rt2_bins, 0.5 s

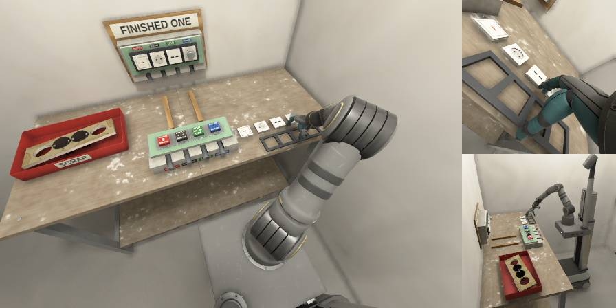R 416 -315 40, 0 0 -100, 100 -1 0, 81, tips 13 -10 103, 20 89 104, 5 89 105. Base. Camera 7 133 642, 54 -19 -82, -34 -94 0

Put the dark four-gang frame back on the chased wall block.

0 132 127 117 128 128 130 0 128 128 128 128 128 128 128 128 128 128 128 128
